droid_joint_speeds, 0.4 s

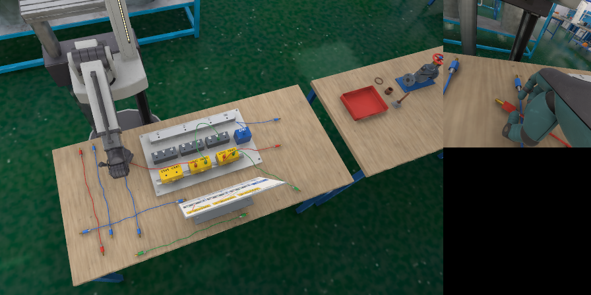R joints 3 66 46 5 -109 -145, 388 -29 818, -20 -26 -94, -85 52 4, 10, tips 18 27 104, 18 68 105, 7 36 86, -9 31 79, -18 32 70. Torso joints 708. Base. Camera 1105 134 2276, -38 23 -90, 35 93 9

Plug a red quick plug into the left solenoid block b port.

[0.02, -0.08, 0.013, -0.04, 0.08, -0.05, 0.89, 0.000, 0.000, 0.000, 0.000, 0.000, 0.000, 0.000, 0.000, 0.000, 0.000, 0.000, 0.000, 0.000, 0.000, 0.000, 0.000, 0.000, 0.000, 0.000]
